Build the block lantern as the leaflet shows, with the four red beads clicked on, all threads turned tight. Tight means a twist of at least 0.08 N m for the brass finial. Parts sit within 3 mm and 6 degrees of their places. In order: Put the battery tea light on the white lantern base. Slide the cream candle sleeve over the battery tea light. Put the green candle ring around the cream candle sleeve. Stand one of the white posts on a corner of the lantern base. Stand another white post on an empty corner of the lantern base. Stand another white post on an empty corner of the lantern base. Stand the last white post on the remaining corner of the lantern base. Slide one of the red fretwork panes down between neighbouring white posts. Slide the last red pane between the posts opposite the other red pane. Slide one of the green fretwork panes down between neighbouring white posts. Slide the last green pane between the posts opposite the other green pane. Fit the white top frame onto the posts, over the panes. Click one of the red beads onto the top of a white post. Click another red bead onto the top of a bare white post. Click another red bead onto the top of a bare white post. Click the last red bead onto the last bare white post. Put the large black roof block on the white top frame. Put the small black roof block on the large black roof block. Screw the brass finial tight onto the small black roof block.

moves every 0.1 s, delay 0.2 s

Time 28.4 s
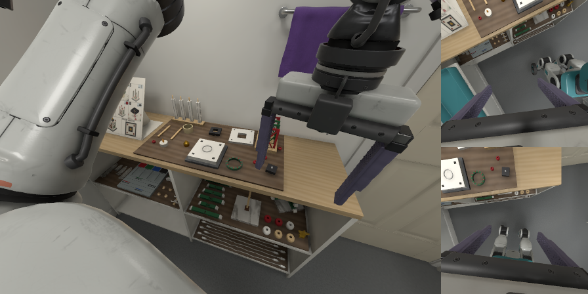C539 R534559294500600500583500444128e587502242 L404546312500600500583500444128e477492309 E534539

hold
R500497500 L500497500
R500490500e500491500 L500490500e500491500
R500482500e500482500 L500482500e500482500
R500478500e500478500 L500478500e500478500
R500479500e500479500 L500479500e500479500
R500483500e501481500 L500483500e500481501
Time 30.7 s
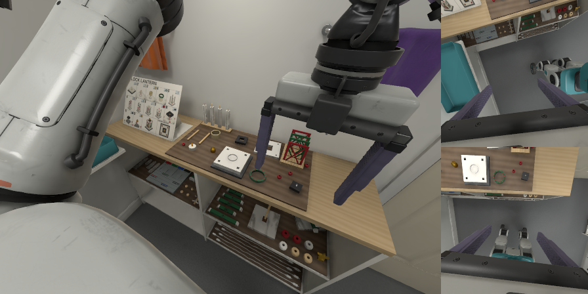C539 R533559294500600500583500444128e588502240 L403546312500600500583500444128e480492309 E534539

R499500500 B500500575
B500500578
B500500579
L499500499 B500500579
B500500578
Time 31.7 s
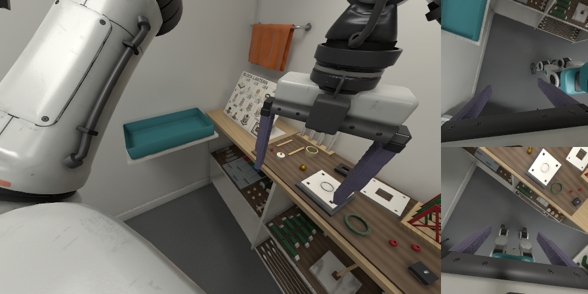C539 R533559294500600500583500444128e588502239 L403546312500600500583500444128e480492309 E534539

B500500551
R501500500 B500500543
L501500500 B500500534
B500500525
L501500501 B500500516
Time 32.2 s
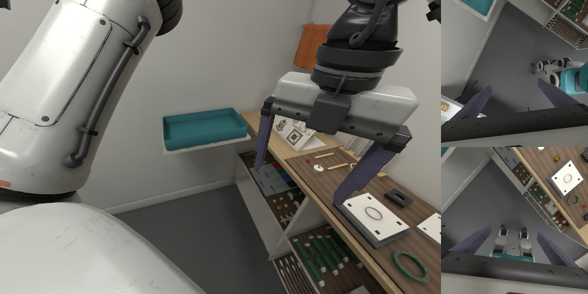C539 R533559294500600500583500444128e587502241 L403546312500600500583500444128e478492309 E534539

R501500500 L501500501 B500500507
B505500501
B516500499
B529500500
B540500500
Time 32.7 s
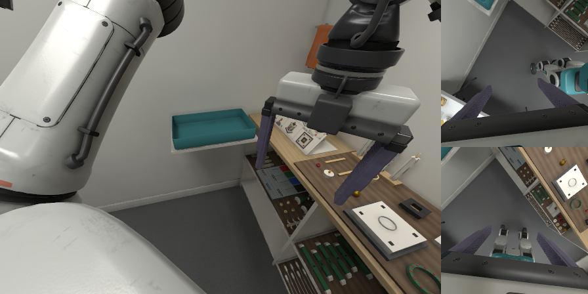C539 R534559294500600500583500444128e587502242 L404546312500600500583500444128e477492309 E534539

R501501502 B549500500
B556500500
B561500501
B563500501
B563500500
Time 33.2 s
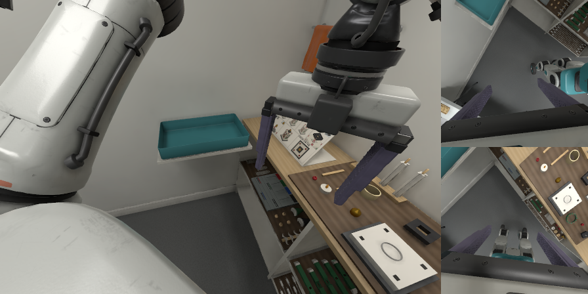C539 R534559294500600500583500444128e585502239 L404546312500600500583500444128e476492306 E534539

B560500500
B555500500
B548500500
B539500500
B528500500
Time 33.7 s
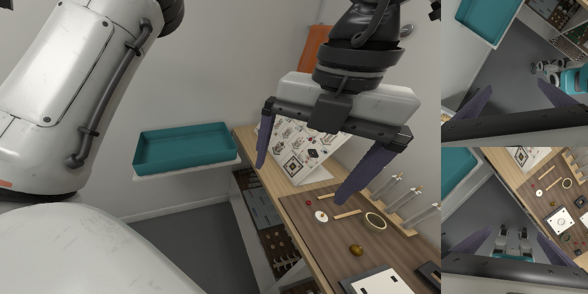C539 R534559294500600500583500444128e585502239 L404546312500600500583500444128e476492306 E534539

B516500500
B506500499
B500500492
B499500481
B500500469
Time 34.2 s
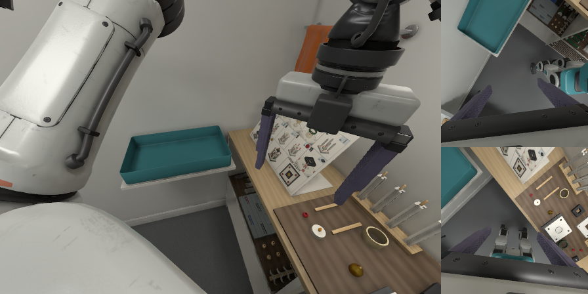C539 R534559294500600500583500444128e587502242 L404546312500600500583500444128e477492309 E534539

R502500500 L502500501 B500500459
B500500449
B500500440
B501500433
L501500501 B501500429
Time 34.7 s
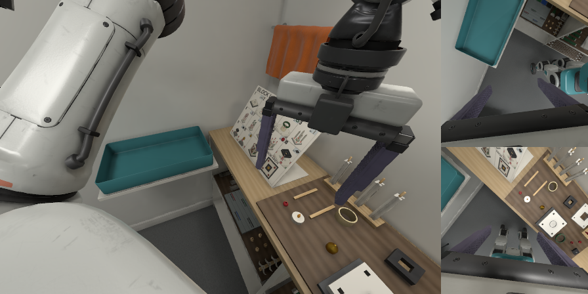C539 R534559294500600500583500444128e587502244 L404546312500600500583500444128e475492309 E534539

B500500426
B500500424
R500500499 B500500425
B500500428
B500500432
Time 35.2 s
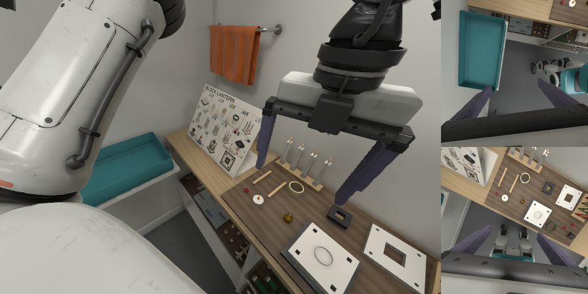C539 R534559294500600500583500444128e586502245 L404546312500600500583500444128e475492309 E534539

B500500438
B500500446
B500500455
L499500500 B500500465
B500500476
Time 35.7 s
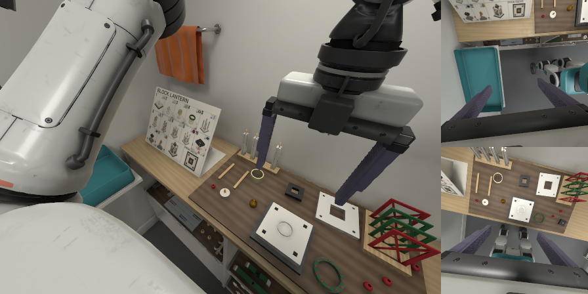C539 R534559293500600500583500444128e587502244 L404546312500600500583500444128e476492309 E534539

R499500500 L499500499 B500500488
R498500501 L498500499
hold
R500500500
L501500500
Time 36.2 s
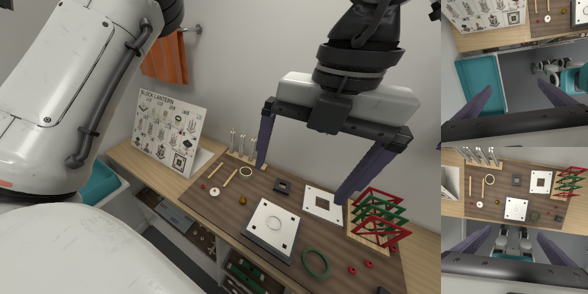C539 R533559294500600500583500444128e587502242 L404546312500600500583500444128e478492309 E534539

hold
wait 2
E497500
E479500
E449501
E420502
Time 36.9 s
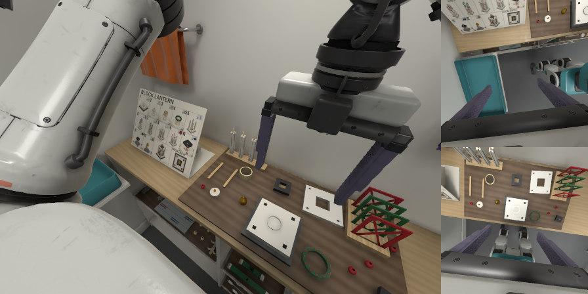C539 R533559294500600500583500444128e587502242 L403546312500600500583500444128e477492309 E534539

E404502
E409502
E434502
hold
hold
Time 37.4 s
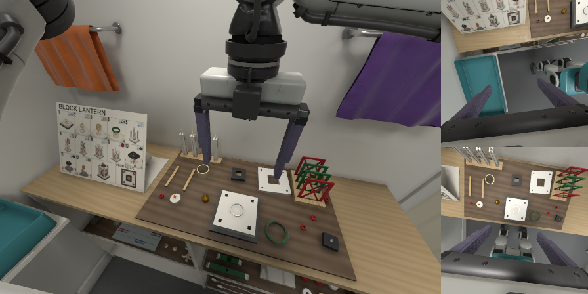C539 R505559302500600500598500479128e575502275 L378545270500600500598500479128e448492295 E512540

hold
hold
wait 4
L500500499
L499500498499498501500
L498500496499497501500
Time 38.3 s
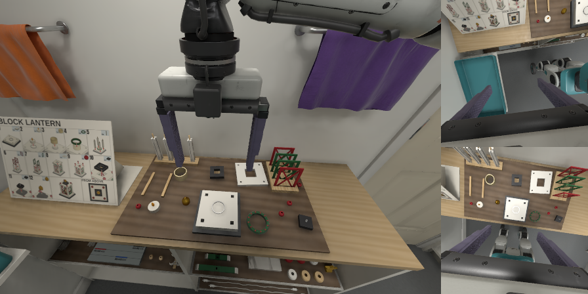C540 R496559302500600500600500492128e568502284 L374545254500600500600500492128e439492288 E504540

L498500495499496502500e496506505
L498500493498495502500e496509507
L497500492497495503500e496510507
L497499491497494503500e495511507
L497498489497493504500e493513508
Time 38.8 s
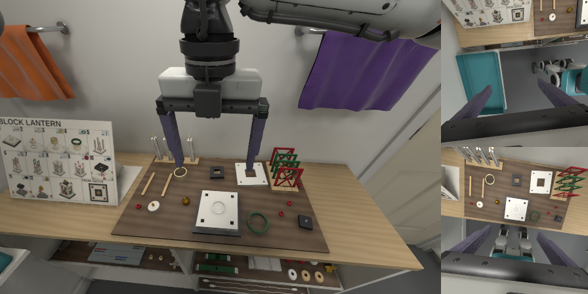C540 R496559302500600500600500492128e568502284 L373546252497600498600503498128e438494290 E504540

L496498488497492505500e493515509
L496497487496491506500e493517509
L496496486495490507500e492520510
L496494485495490508500e491521510
L496492484495489509500e490522510
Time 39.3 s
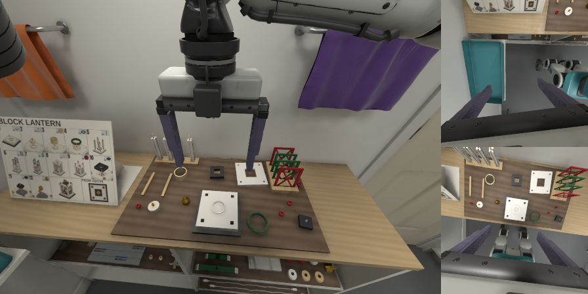C540 R496559302500600500600500492128e568502284 L371544246489599491599512512128e435502294 E504540

L497490483494489510500e488525509
L497488484493489511500e489527509
L497486485493489512500e489528508
L498483485492489514500e487532507
L499481486492490516500e488534506
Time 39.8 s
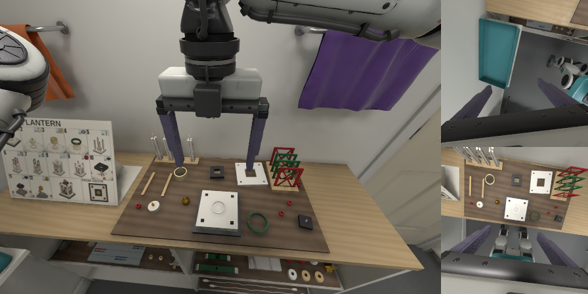C540 R496559302500600500600500492128e568502284 L369539237474594477590532529128e430515300 E504540

L501478488491490517500e486534503
L502475490491491518500e485536502
L503473493490492520500e484536499
L504470496489494521500e483538497
L506469500488495522500e483539494
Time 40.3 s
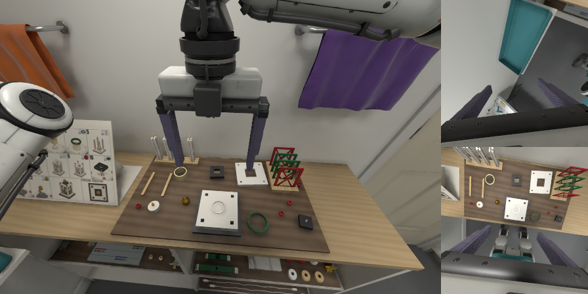C540 R496558302500600500600500492128e568502284 L369527230453577456569563537128e422533302 E504540

L509468506487497523500e483539491
L511466512486499524500e482539488
L514467517485500525500e483540485
L516469523484503525500e483539482
L518472529482506525500e482537478
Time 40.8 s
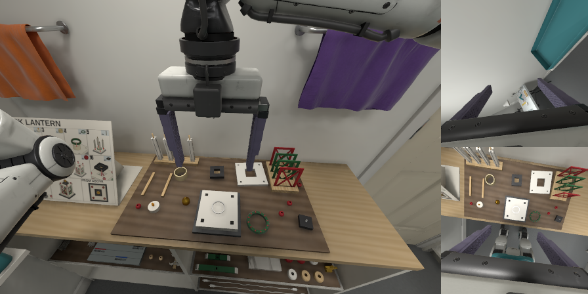C540 R496559302500600500600500492128e568502284 L373510232431538439531592523128e413555298 E504540

L521476535481508525500e481536474
L524481542480510524500e480534472
L526487548478512523500e480530469
L528495551476514522500e479528465
L529504551476515521500e477523462
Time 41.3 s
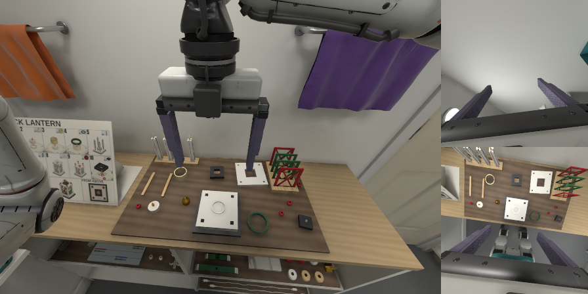C540 R496559302500600500600500492128e568502284 L384496249419479446483598488128e403576285 E504540

L529510548478514522500e472516458
L528512542482513523500e466505455
L525512533486512524500e461491455
L522512527488512524500
L523513526487511524500
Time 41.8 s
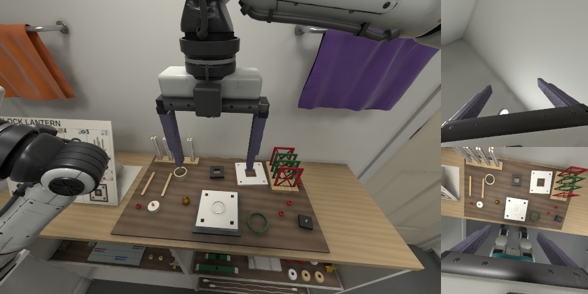C540 R496559302500600500600500492128e568502284 L401498276431429486437568462128e388586263 E504540

L531515530482504526500
L541517536475487532500
L542517535476471535500e483468486
L537516531483465534500e489476494
L532517528489464533500e493482497
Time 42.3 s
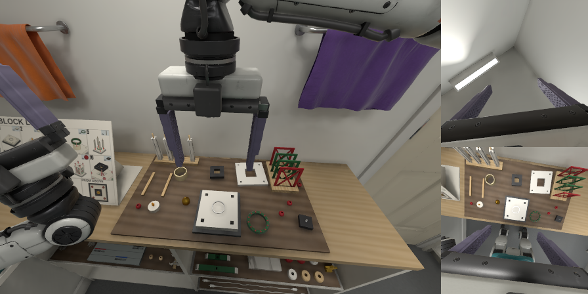C540 R496559302500600500600500492128e568502284 L418506293475405520413513452128e369570243 E504540

L530520526492464534500
L527523525495464535500
L525526524498465536500
L525526520504466538500
L526525513513467541500
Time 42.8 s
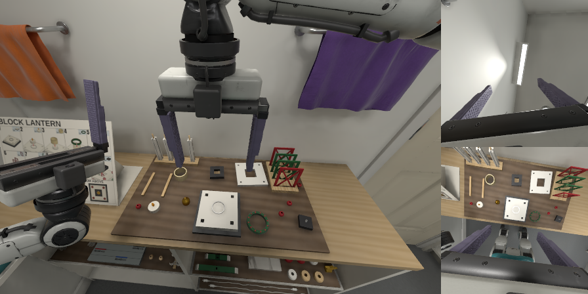C540 R496559302500600500600500492128e568502284 L435517308517409538475458413128e365560240 E504540

L530522503524469545500
L531519495532474545500
L527519492536480542500
L522523493536484538500
L517528498536486536500
